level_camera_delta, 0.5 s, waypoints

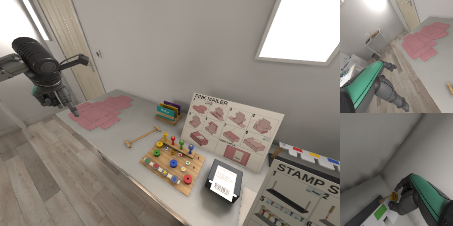R 772 441 220, 0 100 1, 99 1 -17, 20, tips 17 22 124, 16 70 125, 6 44 74, -10 40 66, -21 39 59. L -388 241 367, 0 100 1, 84 0 -55, 96, tips 15 12 123, 24 -106 124, 6 -107 125, -10 -40 66, -21 -39 59. Base. Head 9 32. Camera 568, -1 58 81, 100 1 0

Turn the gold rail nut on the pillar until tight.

R500500499501400499499t498501500i500500500m500500500r500500499l500500501 L500499500t502500500i500500500m499500500r500500500l500500500 B500500500 E500500
